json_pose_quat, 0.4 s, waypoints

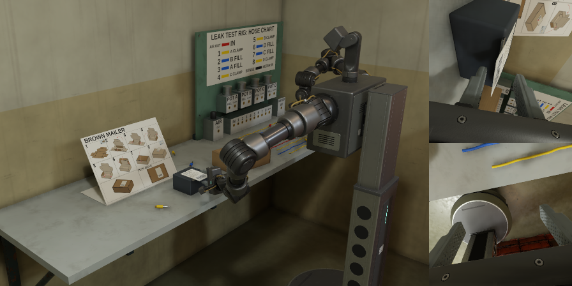R 391 -263 937, 0 0 -100, 0 -100 0, 106. L 495 400 884, 91 -35 -21, 20 -7 98, 39. Base. Camera -714 1821 1721, 59 -73 -34, -77 -63 1
{"right": {"position": [0.391, -0.263, 0.937], "rotation": [0.002, 1.000, 0.001, 0.000], "gripper": 0.106}, "left": {"position": [0.495, 0.400, 0.884], "rotation": [0.518, 0.641, 0.441, 0.355], "gripper": 0.039}, "base": [0.000, 0.000, 0.000]}

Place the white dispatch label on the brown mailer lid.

{"right": {"position": [0.391, -0.263, 0.936]}, "left": {"position": [0.496, 0.400, 0.884], "gripper": 0.000}}
